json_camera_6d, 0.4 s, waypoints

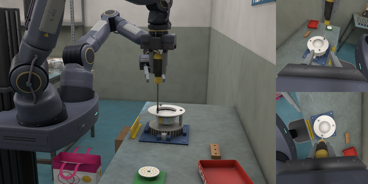R 69 -74 1005, 1 96 28, 95 8 -31, 29. L 69 -52 1172, 7 75 -66, -100 2 -9, 52. Base. Camera 415, 0 -97 -24
{"right": {"position": [0.069, -0.074, 1.005], "rotation": [0.323, -0.273, 0.906, 0.946, 0.080, -0.313], "gripper": 0.029}, "left": {"position": [0.069, -0.052, 1.172], "rotation": [0.050, -0.660, -0.750, -0.996, 0.022, -0.086], "gripper": 0.052}, "base": [0.000, 0.000, 0.000]}

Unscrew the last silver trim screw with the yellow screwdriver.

{"right": {"position": [0.073, -0.084, 1.004], "rotation": [0.598, -0.238, 0.765, 0.801, 0.138, -0.583], "gripper": 0.000}, "left": {"position": [0.069, -0.052, 1.172], "rotation": [0.050, -0.660, -0.750, -0.996, 0.022, -0.086], "gripper": 0.052}, "base": [0.000, 0.000, -0.001]}
